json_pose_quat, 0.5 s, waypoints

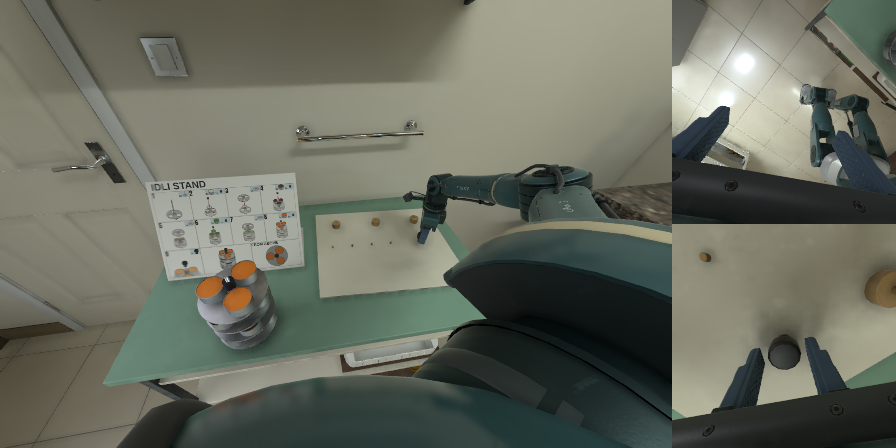R 396 -625 38, 0 0 -100, 57 -82 0, 44. L 277 401 502, 0 0 -100, 0 -100 0, 110. Base. Head -34 41. Camera 99 -47 595, 62 -42 -66, -56 -83 0
{"right": {"position": [0.396, -0.625, 0.038], "rotation": [0.001, -0.954, -0.299, -0.002], "gripper": 0.044}, "left": {"position": [0.277, 0.401, 0.502], "rotation": [0.000, -1.000, 0.000, -0.001], "gripper": 0.110}, "base": [0.000, 0.000, 0.000], "head": [-0.600, 0.721]}

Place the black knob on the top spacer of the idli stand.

{"right": {"position": [0.397, -0.625, 0.038], "rotation": [0.000, -0.954, -0.299, -0.003], "gripper": 0.002}, "head": [-0.598, 0.721]}
